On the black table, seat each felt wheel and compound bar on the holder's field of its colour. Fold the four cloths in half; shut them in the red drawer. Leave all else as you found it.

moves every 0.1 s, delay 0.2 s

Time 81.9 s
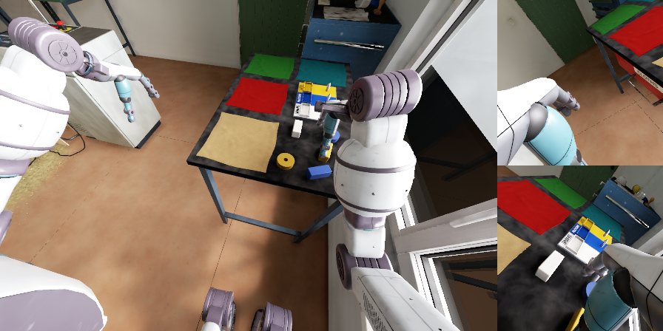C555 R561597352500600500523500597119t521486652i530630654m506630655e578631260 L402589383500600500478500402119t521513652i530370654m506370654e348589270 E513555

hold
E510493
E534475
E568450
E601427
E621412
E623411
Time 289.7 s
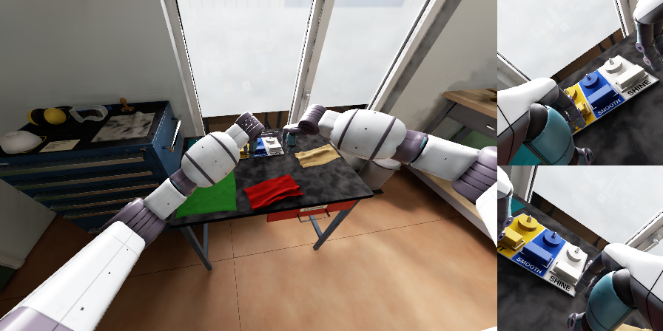C545 R548629415500600500485500599036t522530653i530586655m506586654e637564310 L500629405500600500515500401036t522470653i530414655m506414654e424605303 E490545

B496519499
B497515499
B498511500
B499508500
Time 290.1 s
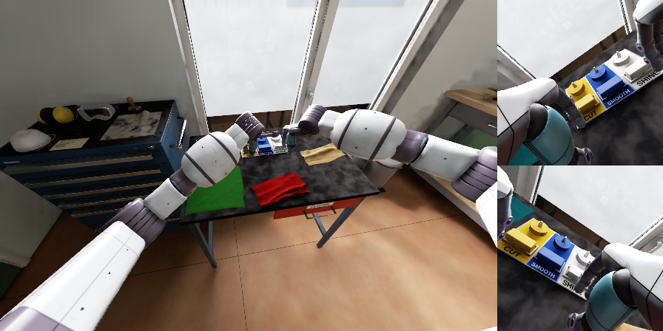C545 R548629415500600500485500599036t522530653i530586655m506586654e637564310 L500629405500600500515500401036t522470653i530414655m506414654e423605302 E490545

hold
hold
hold
R498500498t500499500i500501500m500501500 L498500498t500501500i500499500m500499500
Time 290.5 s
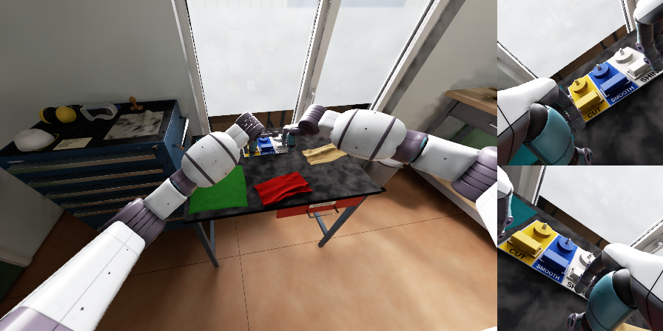C545 R548629415500600500485500599036t522530653i530586655m506586654e636564309 L500629405500600500515500401036t522470653i530414655m506414654e423605302 E490545

R493500496t500495500i500505500m500505500 L493500496t500505500i500495500m500495500
R486500492t500492500i500508500m500508500 L486501492t500508500i500492500m500492500
R480501488 L480501489
R473502483 L473501484
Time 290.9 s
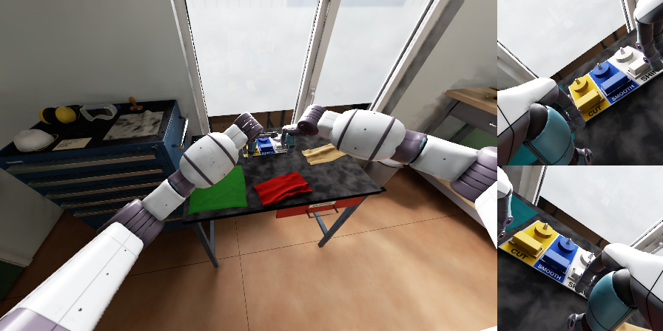C545 R546629414500600500485500599041t522527653i530589655m506589654e635564310 L498629404500600500515500401041t521473653i530411655m506411654e421605301 E490545

R467502479 L468501481
R465501478500499500500e489505508 L465502479e467505481
R464501478e488504509 L464502479499499500500e466503481
R464502478e486505510 L464502479
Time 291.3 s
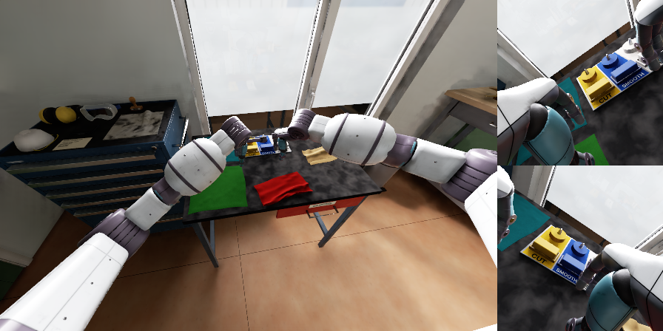C545 R535630407500600500485500599052t522522653i530594655m506594654e633567311 L487630398500600501515501401052t521478653i530406655m506406654e412608295 E490545

R464503477 L465502480
R465502478 L465501480
R465502477 L465502479
R465502478499499500500e482508511 L464501479500499500500
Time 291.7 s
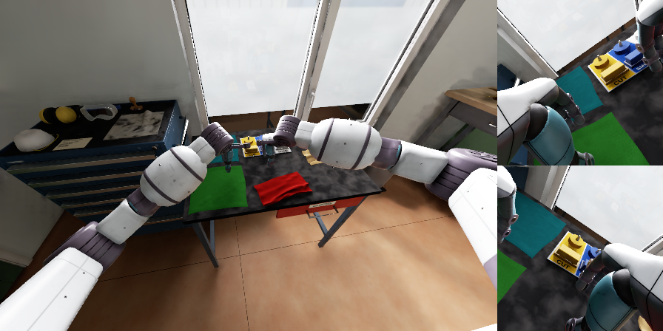C545 R520631398500600500484500599052t522522653i530594655m506594654e628569315 L473630389500600500516500401052t521478653i530406655m506406654e398610287 E490545

R464502478e481507512 L465502479
R464502478500499500500e479508512 L465501479
R464502477e478510511 L465502480
R465502478e476509511 L464502480499499500500
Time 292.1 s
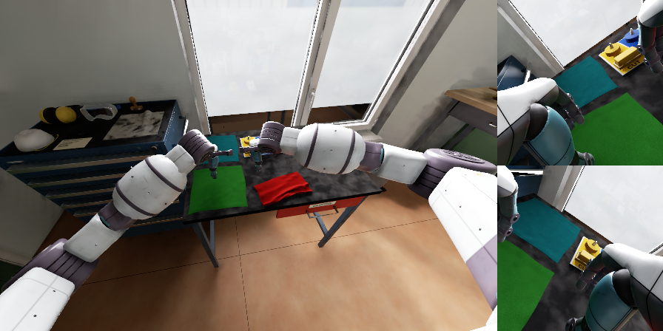C545 R506631388500600500484500599052t522522653i530594655m506594654e620573319 L458631380500600501516501401052t521478653i530406655m506406654e386610276 E490545

R465505478e475510511 L466505480
R471514482 L471514483
R478525486 L478525487
R488528494 L488527493
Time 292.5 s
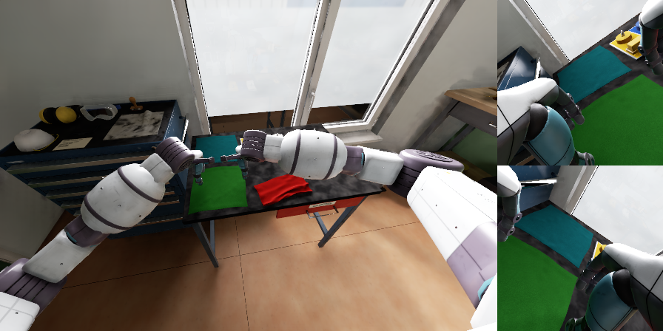C545 R492633379500600500483500599052t522522653i530594655m506594654e611577324 L444632372500600501517501401052t521478653i530406655m506406654e374609265 E490545

R496526498 L497525498e498504490
R501519500 L501519500
R501512500 L500511501
L500505500
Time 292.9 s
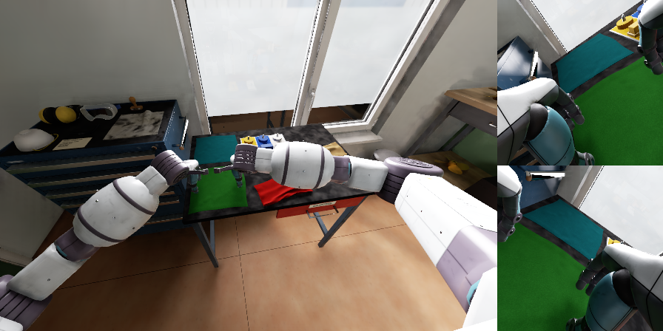C545 R487643377500600500483500599052t522522653i530594655m506594654e605583324 L440643369500600500517500401052t521478653i530406655m506406654e370611256 E490545

R500501500
hold
hold
R500501500
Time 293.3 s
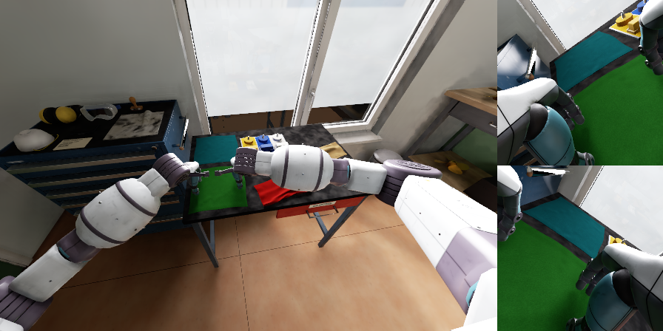C545 R487645377500600500483500599052t522522653i530594655m506594654e605585323 L440645369500600500517500401052t521478653i530406655m506406654e371611256 E490545

R500503500 L500503500
R500505500 L500506500
R500507500 L500507499
R500507500 L500506500
R500506500 L500506500
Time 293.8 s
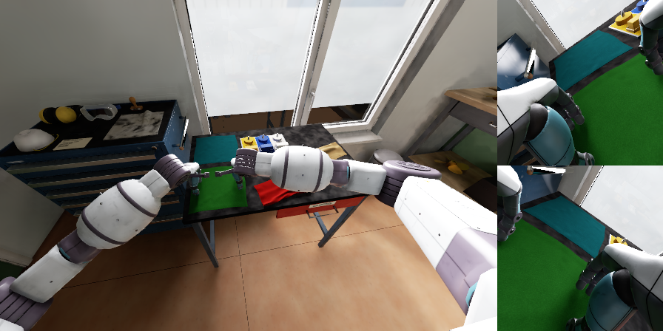C545 R487647377500600500483500599052t522522653i530594655m506594654e605585323 L440646370500600500517500401052t521478653i530406655m506406654e371612256 E490545

R500505500
Li500499500
hold
R500504500
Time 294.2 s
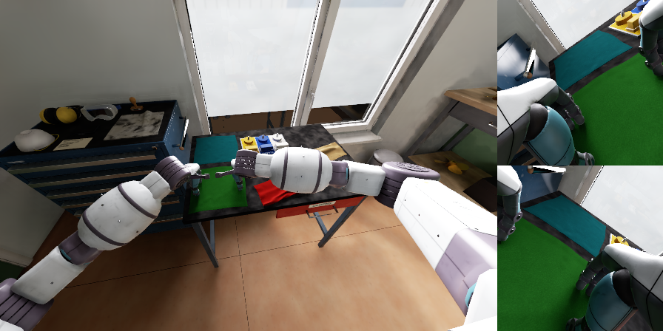C545 R487648377500600500483500599052t521522653i530594654m506594654e605586323 L440647370500600501517501401052t521478653i530406654m506406654e371613255 E490545

Rt500500501m500500501 L500504500
hold
Rt500502500i500499500m500499500 L500503500t500499500i500501500m500501500
R500504500t500506500i500495500m500495500 Lt500495500i500504500m500504500
hold
R500503500t500505500i500495500 Li500504500m500505500
Rt500506500i500495500m500500499 L500504500t500496500i500505500m500505500
Ri500495500m500501500 Lm500504500
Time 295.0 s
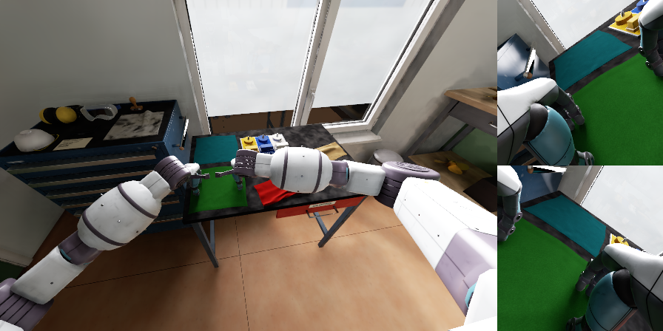C545 R487648377500600500483500599048t521524654i530591655m506593655e605586323 L440647370500600501517501401048t521476653i530407655m506408654e371612255 E490545

Rt500506500i500495500 Lt500496500i500501500m500504500
Rt500501499i500495500 L500504499t500496500m500505500
R500504501i500495500 Lt500496500
Ri500494500 Lt500496500i500501500m500505500
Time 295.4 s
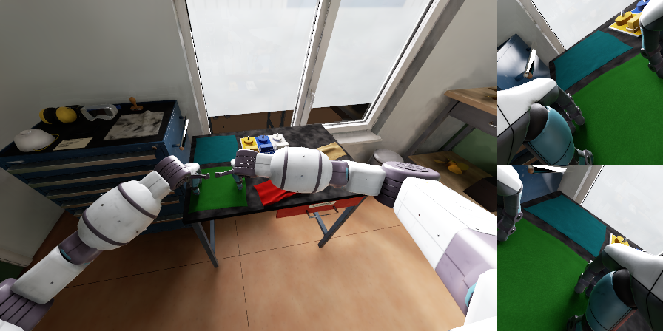C545 R487648377500600500483500599043t521526654i530586655m506593655e605586323 L440647370500600501517501402043t521473653i530407655m506413654e371613255 E490545

Ri500494500 Lt500495500m500505500
Ri500494500 L499503500m500505500
Rt500505499i500495498m500497499 Lt500498500m500505500
Rt501516497i500489496m500493498 Lm500505500
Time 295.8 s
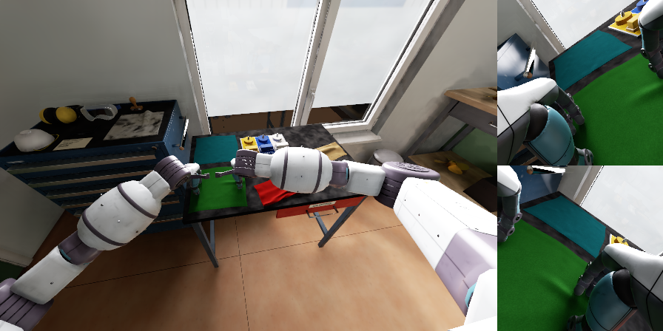C545 R487648377499600501483499599040t521527653i530582655m506593655e605586323 L440647370500600501517501401040t521472654i530406655m506418654e371612255 E490545

Rt500500501i500496499m500498500 L500504500m500505500
Rt500499501i500502500m500497500 Lm500505500
R500503499t500499502m500497501 L500503500m500505500
R500504499i500504501 Lm500505500
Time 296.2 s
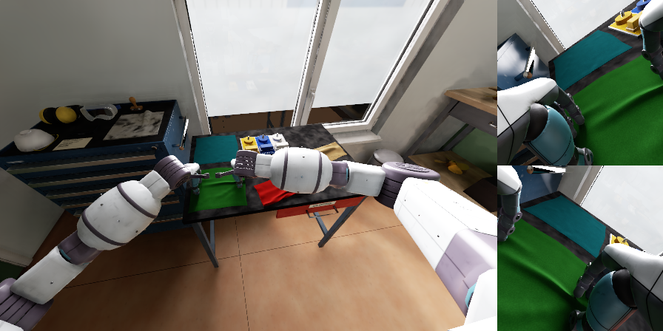C545 R487648377499600501483499599026t522535652i530576653m506588653e605587322 L440647370500600501517501401036t521471654i530406655m506424654e371612255 E490545

Rt500502501i500502501m500496501 L499504500m500505500
Rt500504500i500502500m500495500 Lm500505500
Rt500504500m500495500 Lm500506500
Rt500505500i500501500m500494499 Lt500493499i500504500m500502499
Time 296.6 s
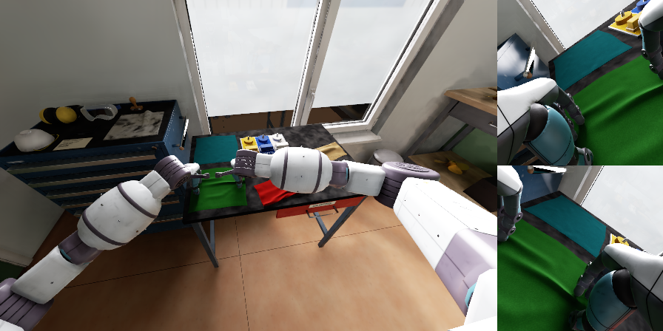C545 R487648377500600500483500599028t521535653i530580655m506586655e605586323 L440647370500600501517501401033t521471654i530406655m506429655e371612255 E490545

Rt500505500i500501501m500494500 Lt501483496i500510498m500506497
R501504501t500506500m500495500 Lt502474493i500517497m501508496
R501504501t500507499i500501500m500495500 Lt502475492i500518496m501509496
Rm500494500 L500503500i500514497m500507498
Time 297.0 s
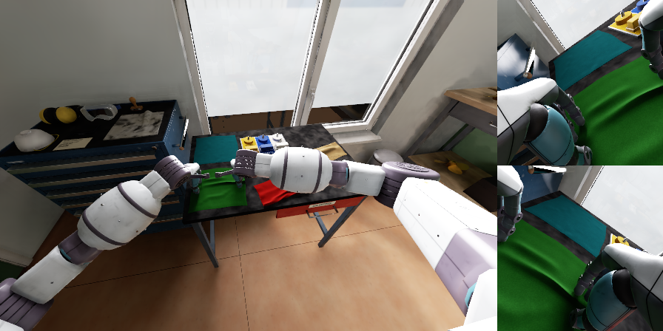C545 R487648377500600500483500599024t521537654i530582655m506580654e605586323 L440647370500600501517501401024t522465653i530409655m506432654e371612255 E490545

Rt500508499m500494500 Lt501490497i500509498m500506498
R501503501m500494500 L500503501m500506499
Rt500505500m500499500 L500503500t500494499i500505499m501506499
R501504499t500505500 Lt500493498i500506498m500507498
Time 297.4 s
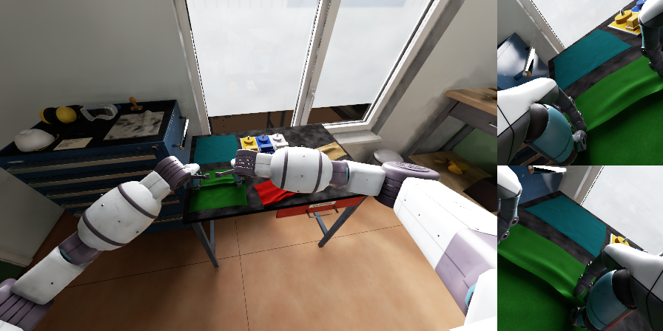C545 R487648377500600500483500599017t521541654i530583655m506575655e605586323 L440648370500600500517500401000t524443646i530426651m506440652e371613255 E490545

Rt500505500 Lt500492498
Rt500505500 L500504500t500491497i500507498
Rt500506499 L500504500
Rt500507499 Lt500491496i499508498
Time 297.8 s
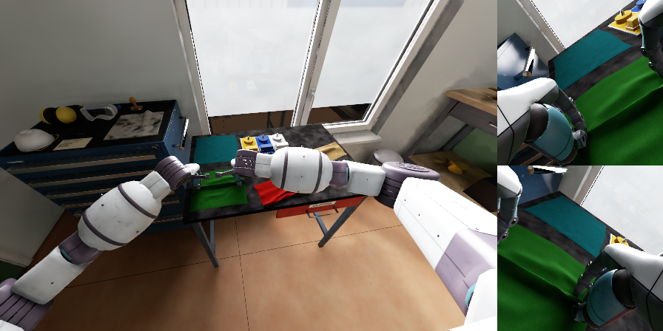C545 R487648377500600500483500599012t521546654i530583655m506574655e605586323 L440648370500600500517500401000t524442647i530428651m506444652e371613255 E490545

Rt500508499
hold
Rt501513495i500493498m500495498 Lt501490496i500509497
Rt502523491i499486497m501491497
Rt503527488i499483495m501490496
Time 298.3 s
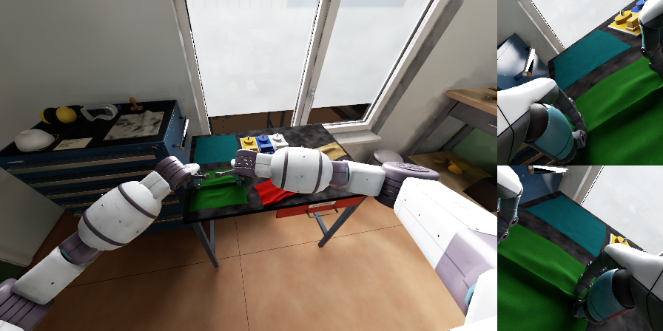C545 R487648377500600500483500599009t521549655i530583655m506574655e605586323 L440648370500600501517501401000t523441648i529427652m505445651e371613255 E490545

Lm501503499
Ri500488496
Rm500491497
L500504500
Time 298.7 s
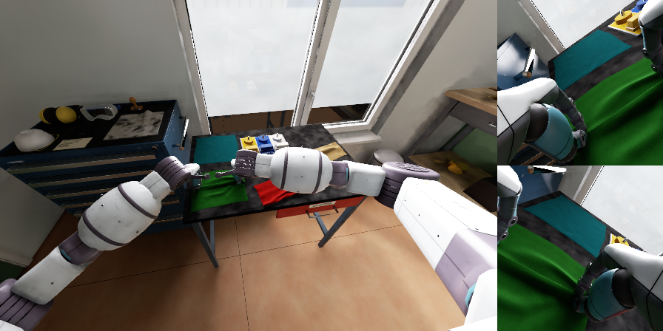C545 R487648377500600500483500599000t522558651i529576653m506571654e605587323 L440647370500600501517501401000t524441648i530428652m506445651e371613255 E490545

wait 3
R501502500 L500502500
R501499500 L500499500
R500494500 L500494500
R500489500m501492496 L500489500i500509497
R500483500 L500482500
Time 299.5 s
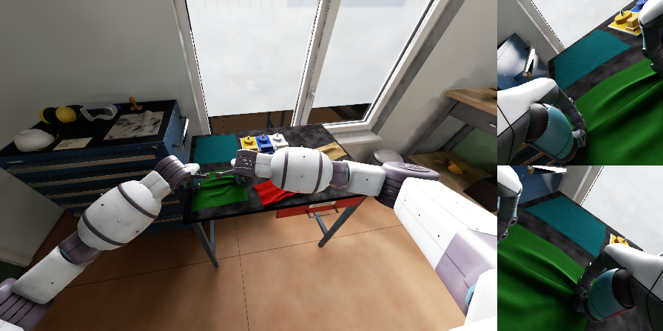C545 R487647377500600500483500599000t522558651i530576653m506570654e605586322 L440647369500600500517500401000t524441648i530428652m506446651e371612255 E490545

R500479500 L500478500
R500476500 L500476500
R499476500499499500500e501487506 L500476500
R499477500e500487506 L500477500
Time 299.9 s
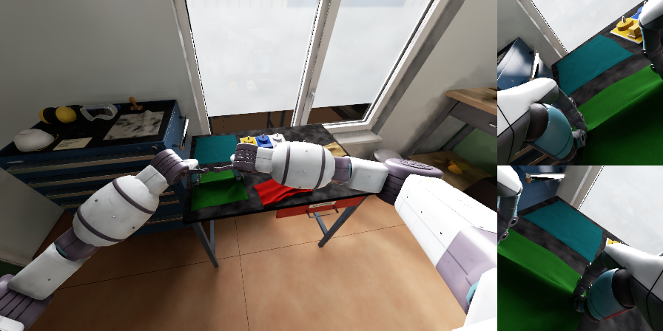C545 R487640377500600500483500599000t522558651i530576653m506570654e605584323 L440639369500600500517500401000t523440648i530427652m506447651e371611257 E490545

R500477501e500488506 L500477500
R500477500e499490505 L500477501499500500500
R500477500e499490505 L501477500
R500476498e499489504 L501476498i499510497
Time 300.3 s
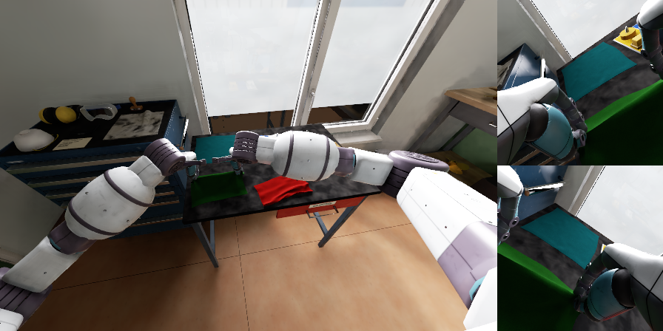C545 R487630377500600500482500598000t522558651i530576653m506570654e606579325 L440629369500600500517500401000t523440648i530427652m506447651e370608260 E490545

R500479495 L501478494
R501484493 L501485492t498512506i500497502m499493504
L501494494t498510506i500500502m499489504
R500499498 Lt498508504
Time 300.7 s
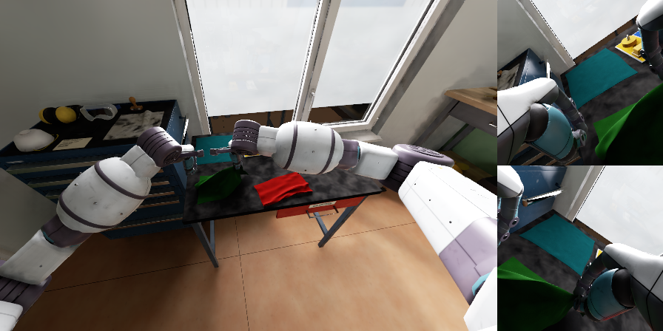C545 R487621375500600499482500598000t522558651i530576653m506570654e606575327 L440620368500600500517500401000t523440648i530427653m506447651e369605263 E490545

Lt498503502i500504500
Li500506500m500497500
L500500500
Li500505500
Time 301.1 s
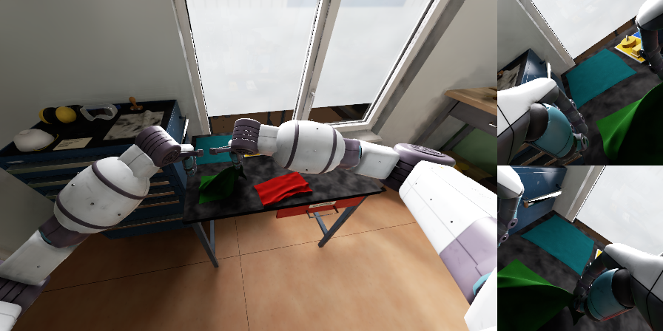C545 R487620374500600499482501598000t522558651i530576653m506570654e606575327 L440620367500600500517500401000t522449653i530428655m505437655e369605263 E490545

Lt500495498i500504498m500501499
Lt501486495i500508496m501504498
Lt502478491i499513494m501507497
Lt502482493i499511496m501506498
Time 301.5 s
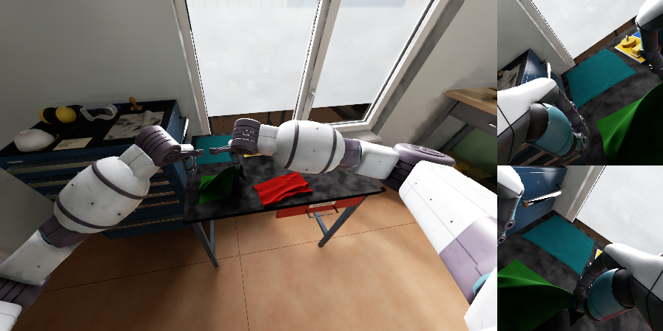C545 R487620374500600499482501598000t522558651i530576653m506570654e606575327 L440619367500600500517500401000t521448653i530433654m505436654e369605263 E490545

Lt501491497i499506498m500502499
Lt501499499i500501500m500499500
Lt500500499i501500500
Lt500500499
hold
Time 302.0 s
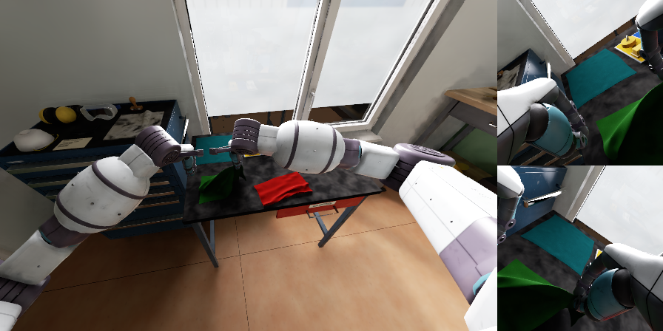C545 R487620374500600499482501598000t522558651i530576653m506570654e606575327 L440619367500600500517500401000t521446652i530432654m506437654e369605263 E490545

Lt500499500
Lt500501500i500498500m500498501
L501501500t500513502i500488501m500491501
L502503500t500528502i501477502m500476503
L503505500t500533501i499474500m500473501
L503507501i499481499m500481499
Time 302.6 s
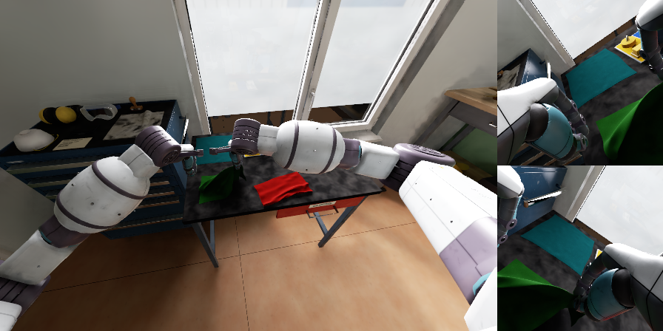C545 R487620374500600499482501598000t522558651i530576653m506570654e606575327 L441620367500600500517500401000t521450652i531429655m506434654e369605263 E490545

L504508501t500511499i499491499m500486499
L506510501
L507510501m500495500
L506511501
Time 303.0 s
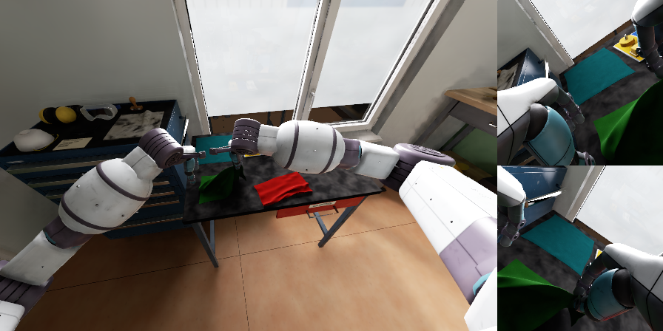C545 R487620374500600499482501598000t522558651i530576653m506570654e606575327 L442622367500600499517499401055t521481653i530403655m506408654e370606263 E490545

L506510501
L505510501
L505510501
L504511501
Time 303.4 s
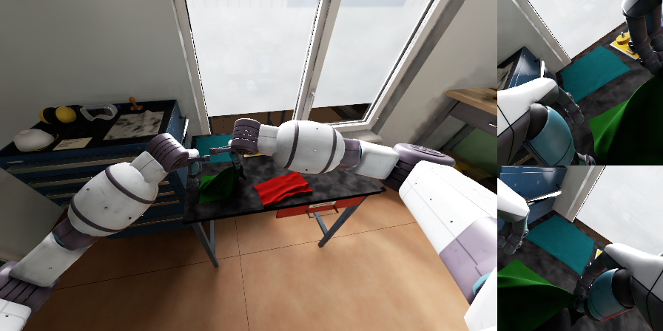C545 R487620374500600499482501598000t522558651i530576653m506570654e606575327 L444626367500600499517499401059t521482653i530403655m506403654e372608263 E490545

L504511501
L503511500
L502512500
L502512500
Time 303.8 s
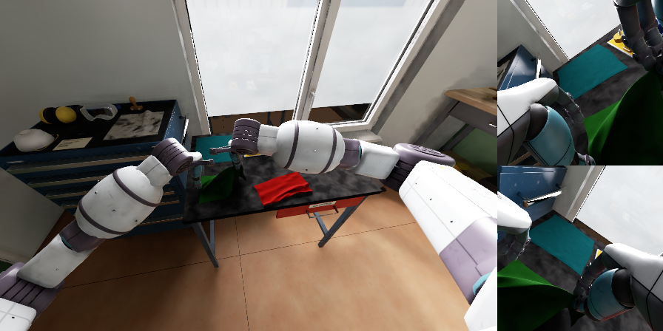C545 R487620374500600499482501598000t522558651i530576653m506570654e606575327 L446631368500600499517499401059t521482653i530403655m506403654e374610262 E490545

L501512500
L501511500
L500512500
L500512500e499501497
